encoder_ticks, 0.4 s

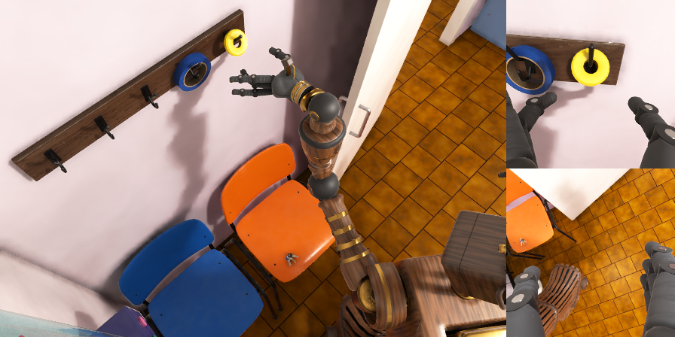R joints 34 94 124 -69 91 -66, 421 -380 1178, 36 23 -91, 26 -96 -14, 126, tips 0 -75 145, 23 74 147, 0 74 147, -23 74 147. L joints 100 15 75 -22 -89 89, 649 502 1597, 80 60 -9, 60 -80 0, 91, tips 0 58 145, 23 -102 130, 0 -51 146, -23 -102 129. Torso joints 679. Camera -91 582 2423, 45 -3 -89, -12 -99 -3
2438,3114,3454,1263,3085,1297,126,0,-75,145,23,74,147,0,74,147,-23,74,147,3186,2222,2896,1798,1035,3066,91,0,58,145,23,-102,130,0,-51,146,-23,-102,129,679

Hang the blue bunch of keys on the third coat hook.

2448,3098,3454,1255,3100,1303,126,0,-75,145,23,74,147,0,74,147,-23,74,147,3022,2219,3116,1780,925,3078,61,0,46,144,23,-103,129,0,-33,132,-23,-102,129,679
